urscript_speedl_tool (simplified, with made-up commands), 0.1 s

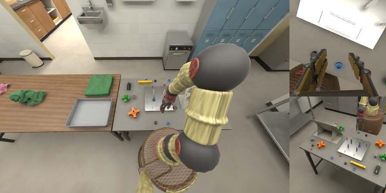R 185 790 385, -1 100 1, 89 0 45, 54. Base. Camera 1740, 0 84 55, 100 0 0

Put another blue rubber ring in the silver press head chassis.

speedl(in_tool([-0.213, -0.008, 0.060, -0.01, -0.01, -0.11]), a=5)
rq_move(150)
set_base([0.000, 0.000, 0.00])
